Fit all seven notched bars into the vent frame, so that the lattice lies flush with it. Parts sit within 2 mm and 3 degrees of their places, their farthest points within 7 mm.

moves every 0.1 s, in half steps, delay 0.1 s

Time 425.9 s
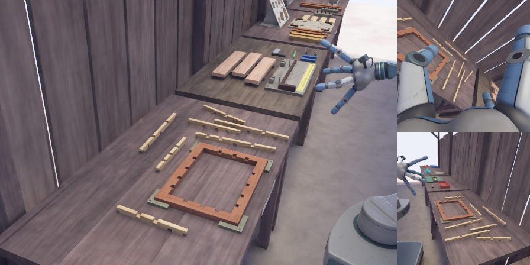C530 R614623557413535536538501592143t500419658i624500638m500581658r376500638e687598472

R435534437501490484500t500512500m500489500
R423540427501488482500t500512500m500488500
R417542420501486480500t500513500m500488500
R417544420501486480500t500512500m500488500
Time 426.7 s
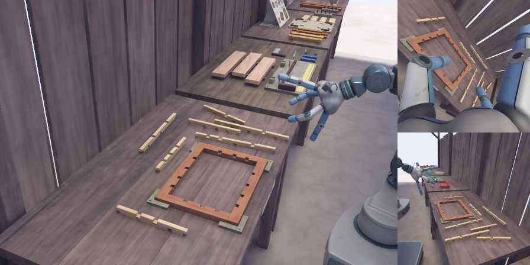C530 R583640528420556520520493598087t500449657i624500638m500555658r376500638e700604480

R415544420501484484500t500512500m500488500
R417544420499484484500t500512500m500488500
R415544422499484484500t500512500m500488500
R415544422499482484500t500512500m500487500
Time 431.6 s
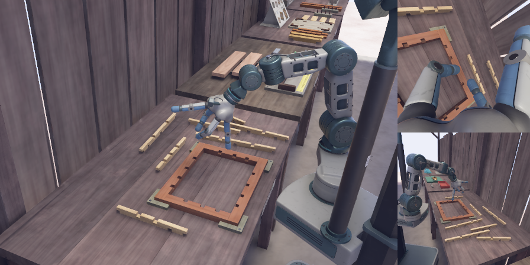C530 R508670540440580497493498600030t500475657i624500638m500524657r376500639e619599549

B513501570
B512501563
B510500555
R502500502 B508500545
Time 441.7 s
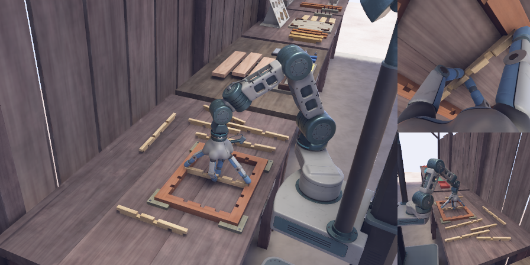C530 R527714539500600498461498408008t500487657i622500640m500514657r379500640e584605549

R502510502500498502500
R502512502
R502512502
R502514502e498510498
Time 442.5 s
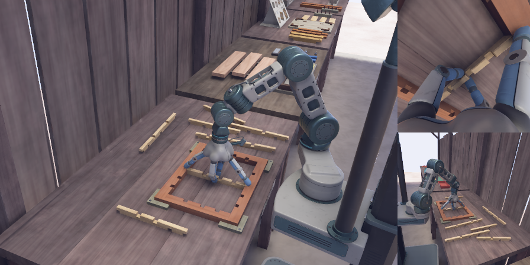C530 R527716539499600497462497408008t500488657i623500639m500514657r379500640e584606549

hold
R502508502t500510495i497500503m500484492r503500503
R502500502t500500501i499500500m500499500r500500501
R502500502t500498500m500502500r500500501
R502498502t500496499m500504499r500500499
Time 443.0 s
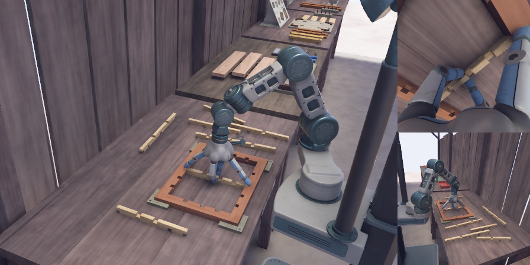C530 R527715539499600498462497408011t500486658i623500639m500516658r379500640e585606549

R502492502t500490499i501500499m500509499r499500498
R502482504t500490500i502500498m500509499r498500498
R502464510i501500499m500505500r499500500
R505450520t500498501r498500499
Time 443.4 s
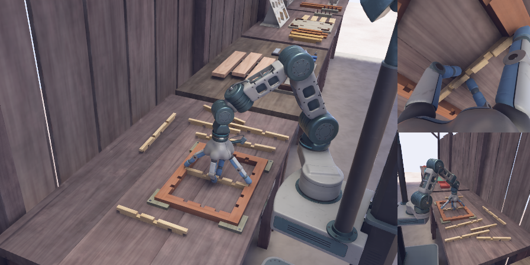C530 R528713539499600498462497408029t500477657i624500638m500524657r377500639e587605550

R512448545500498500500
R521456573500496500500
R528474603502496498500
R533488621502496498500
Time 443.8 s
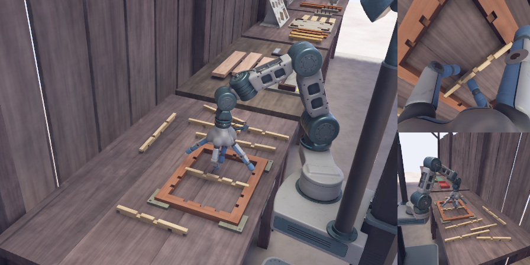C530 R531703551498600498463497407030t500476658i624500638m500525657r376500638e596602554

R535498630502496498500
R536500634502496500500
R534500634502496500500
R535500632502496498500
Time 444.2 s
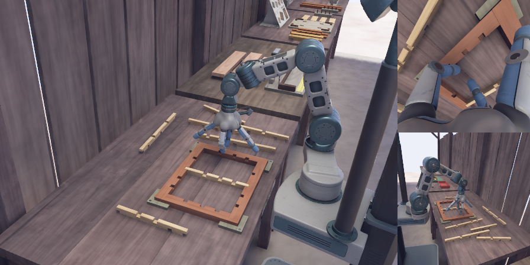C530 R538702579499600498467498406030t500476658i624500638m500525657r376500638e600603561

R531506619504496498500e502518538
R528512601504496500500
R519518571
R510524544502498500500
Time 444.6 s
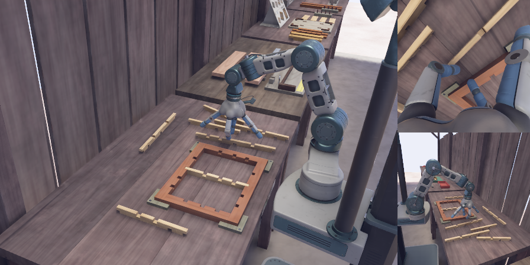C530 R544703600500600499469499405030t500476658i624500638m500525657r376500638e600606568

R503522520
R502514506
hold
hold
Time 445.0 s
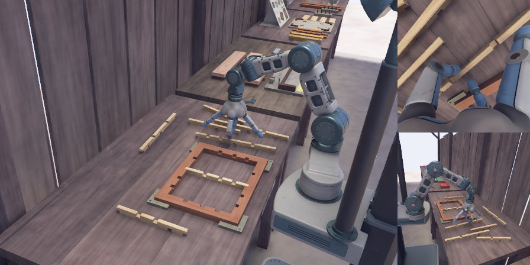C530 R546707606500600500470500405030t500476658i624500638m500525657r376500638e598607571

hold
R500518498t500505500m500496500
R500536498
R500538498t500505500m500496500
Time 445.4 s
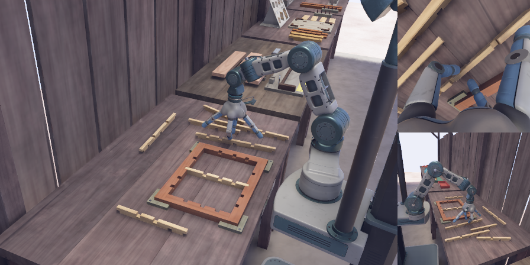C530 R546710606500600500470500405026t500478658i624500638m500523657r376500638e597608572

R500528500t500505500m500496500
R500518500t500505500m500496500
Rt500505500m500496501
R500502500t500505500m500496501
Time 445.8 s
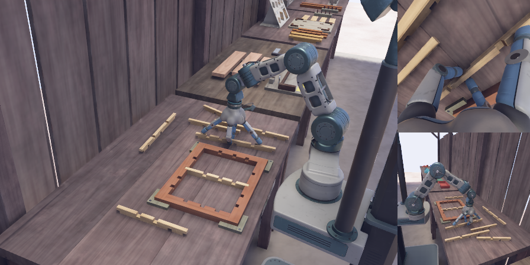C530 R546715606500600500470500405015t500485658i624500638m500518657r376500638e596610573

Rt500506500m500495500
R500492500t500504498m500494497
R500480498t500511493i496500503m500482489r505500504
R498462496t500517488i493500506m500471481r507500506
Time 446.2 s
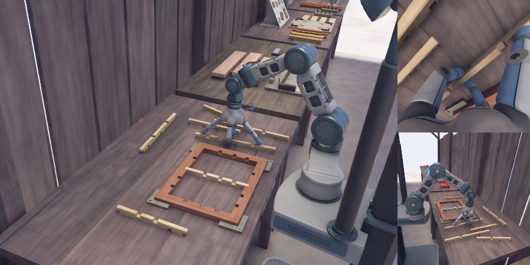C530 R546714606500600500470500405010t500488658i623500639m500517658r376500638e596609572

R498448490500496500500t500519487m500470479
R499444472500484500500t500519488i493500505m500470480r507500505
R496448446500470500500i493500505
R493462416500454498500r507500505
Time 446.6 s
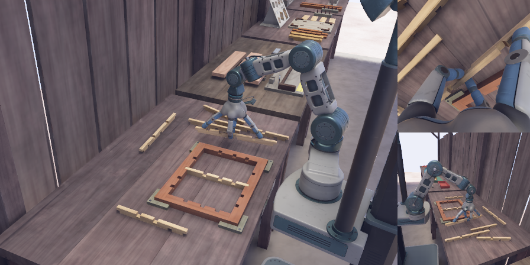C530 R546704602500600500477500403008t500489657i621500640m500515657r379500640e601605567

R494480394498442498500
R493494380498436498500
R493498376498434500500
R493500376498434500500
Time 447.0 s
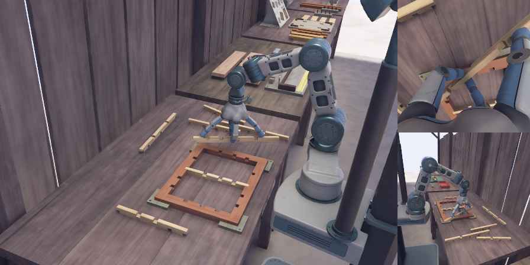C530 R544700579500600500520500402008t500489657i621500641m500515657r379500640e605601558

R495500376498434498500
R493500376498434498500
R493500376498434498500e493502476
R493498380498436500500
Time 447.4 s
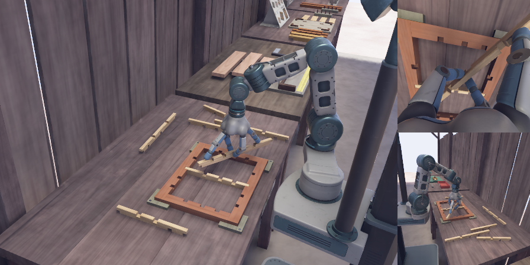C530 R543700556501600500559500419008t500489657i621500641m500515657r379500640e605599554

R495498386498440500500
R494500406498450500500
R495504430498462500500
R498510460498478500500
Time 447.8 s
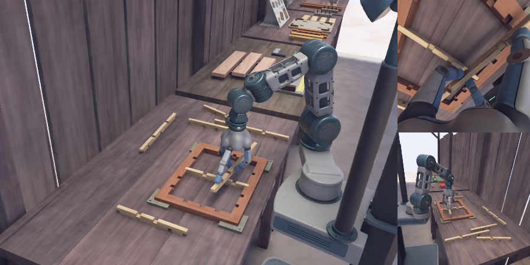C530 R542700531501600500589499455008t500489657i621500641m500515657r379500640e601600549

R499518484498490500500
R500526496
R500530498
R500526500
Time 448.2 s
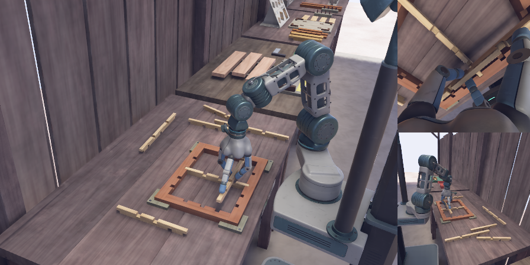C530 R541704527501600500592499462008t500489657i621500641m500515657r379500640e598601547

R500518500
hold
hold
hold
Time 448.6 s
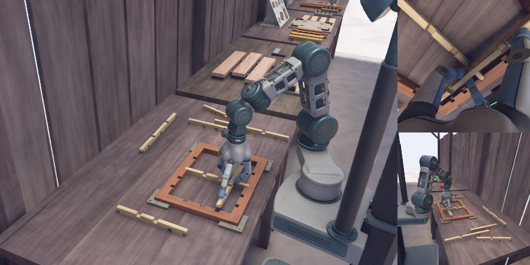C530 R541707527501600499592499461008t500489657i621500641m500515657r379500640e596601547

R500500502
R498504502
R498508500
R498510498
R498510500
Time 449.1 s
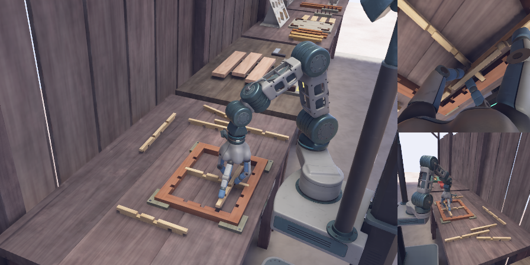C530 R541709527501600499592499461008t500489657i621500641m500515657r379500640e595601547

R500510500
R500510500t500518489i493500505m500469479
R500510500
R500510500
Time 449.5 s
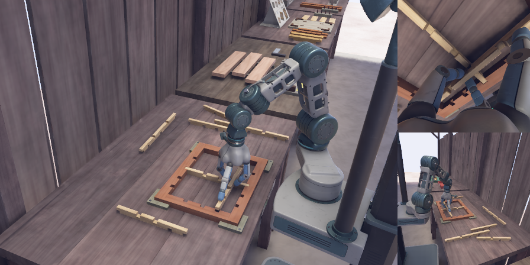C530 R541711527501600499592499461008t500489657i621500641m500515657r379500640e594602546

R502510500
R502510500
R500512500
R500510500
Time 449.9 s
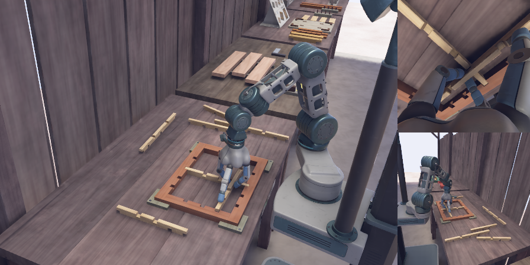C530 R541713527501600499592499461008t500489657i620500641m500515657r379500640e593602546

R500506500
hold
hold
R500506500
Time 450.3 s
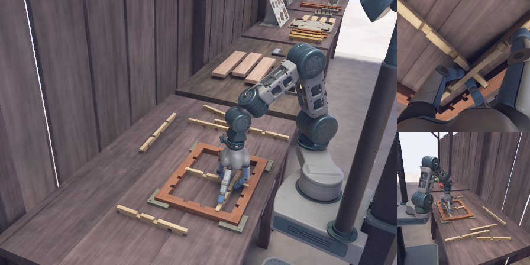C530 R541714527501600499592499461008t500489657i620500641m500515657r379500640e592602546

R500510500
R500512500
R502512500
R502512500
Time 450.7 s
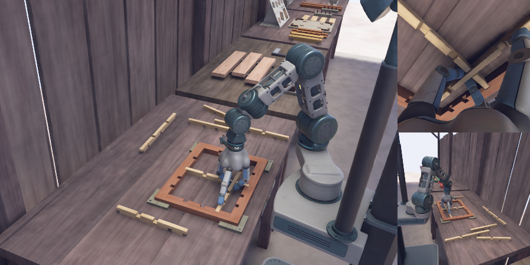C530 R541715527501600499592499461008t500489657i620500641m500515657r379500640e591603545

R502516502
hold
R502516502t500519488m500470480
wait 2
R502508502t500510495i497500503m500484492r503500503
R502500502t500500501i499500500m500499500r501500500
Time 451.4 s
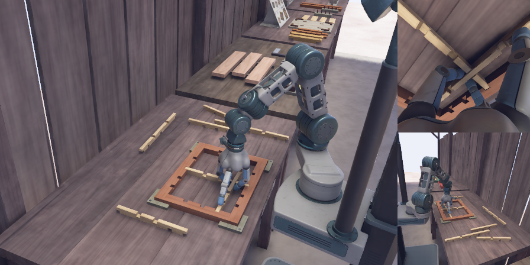C530 R541715527501600500592499461008t500488657i621500640m500515657r379500640e591603545

R502500500t500498500i500500499m500502500r501500500
R502498500t500496499i500500499m500504499r500500499
R502492500t500490499i499500501m500509499r499500500
R500482500t500488500i504500497r499500500
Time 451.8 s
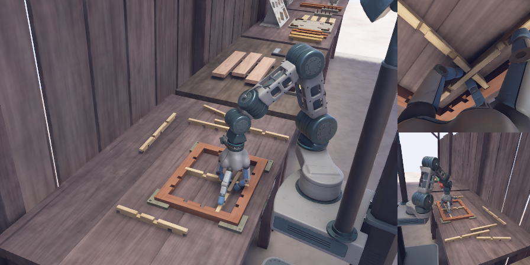C530 R541715527501600500592499461015t500484657i619500641m500519657r380500640e592603545

R492464498500504500500t500493501i503500499m500505501
R482450489500512500500i500500501r498500499
R461448474500526498500i501500500
R438458457500540498500i502500499e463512482
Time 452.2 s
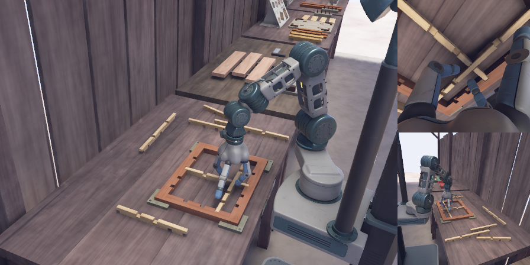C530 R537705524501600499588499453031t500476657i622500640m500525658r377500639e593601546

R412474442500556500500m500499500
R399488430502568500500
R389498423502572500500
R389502421502574502500
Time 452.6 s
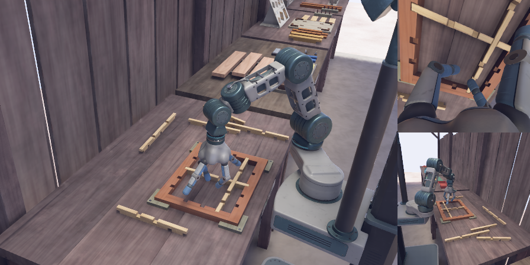C530 R517702511502600500558499418030t500476658i624500638m500524658r376500638e575607539

R391500423500574502500
R389500423500574502500
R387502423500576502500
R391502423500574504500e406552440
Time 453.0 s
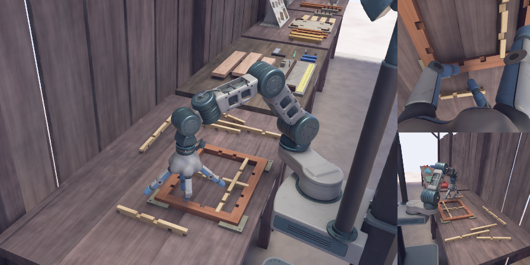C530 R496702496502600500514500401030t500476658i624500638m500524658r376500638e559614530

R401506432500566504500e414554442
R414512440500558502500
R438518457500542502500
R463524474500526502500
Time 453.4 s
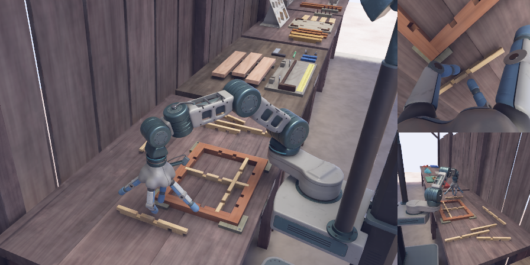C530 R475704482501600500465501406030t500476658i624500638m500524658r376500638e537626516

R484520491
R494512498
R500506500500500502500
hold
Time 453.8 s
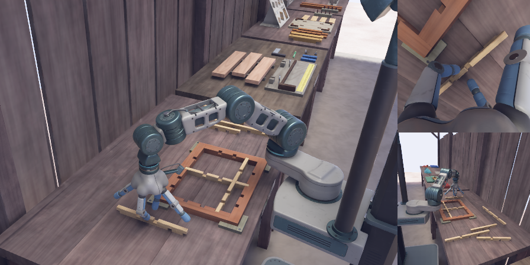C530 R473707480501600500460500408030t500476658i624500638m500524658r376500638e535628514

hold
hold
R500518500t500505500m500494500
R500536500
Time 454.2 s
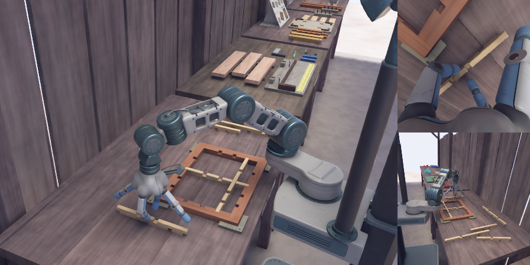C530 R473707480500600500460500408029t500476658i624500638m500524658r376500638e535628514

R500538502t500505500m500494500
R500528502t500505500m500494500
R502516500t500505500m500494500
R502510500t500505500m500494500
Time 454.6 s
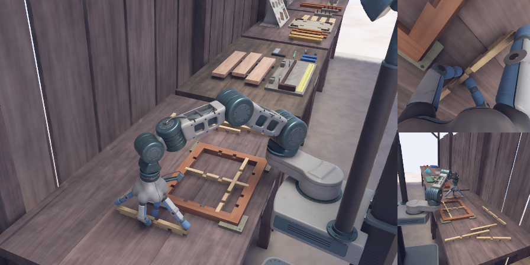C530 R473715480500600500460500408013t500484658i624500638m500516658r376500638e534631514

R500504500t500505500m500494500
R500500500t500507496i499500501m500488493r501500501
R500492500t500514491i496500504m500477485r504500504
R500482500t500520486i493500506m500469477r507500506
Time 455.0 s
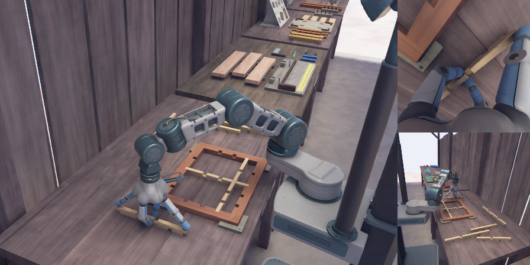C530 R473715480500600500460500408009t500486658i624500639m500514658r377500639e534631514

R502462502t500519488i493500506m500470479r507500506
R508446506t500519489i493500506m500470479r507500506
R525442517
R545448530i493500506r508500506e549466534
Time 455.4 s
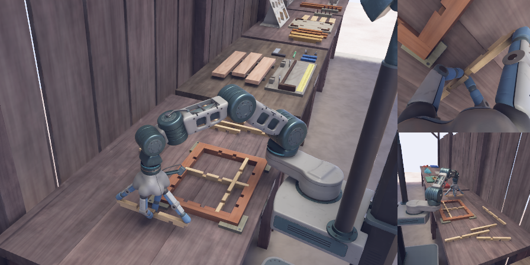C530 R476705482500600500460500408008t500486657i621500641m500513657r379500641e538626516

R568464547498500500500
R584480560i492500506r507500506
R595490568
R599496568500498500500
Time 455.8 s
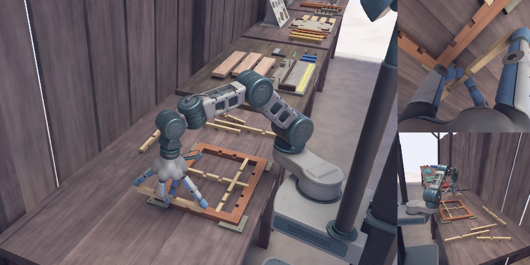C530 R489700492499600499460499408008t500486657i621500641m500513657r379500641e549619524

R597500568
R591500564i493500505r508500506
R576500553
R556502540498500498500
